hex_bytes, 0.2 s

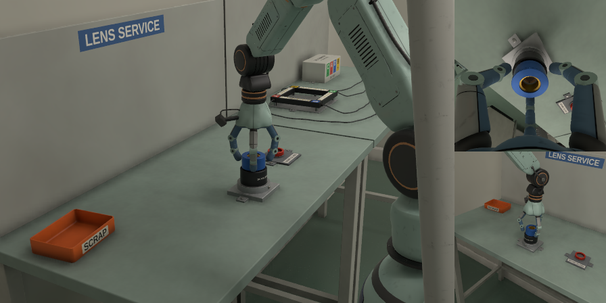R 55 502 1275, -1 100 1, 7 -1 100, 72, tips 0 -44 147, 38 22 147, -38 22 147. Base. Camera 590, -1 35 94, 100 2 0

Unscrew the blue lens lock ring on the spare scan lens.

8008008008137EFD117EB800800800800800800800800800800800800
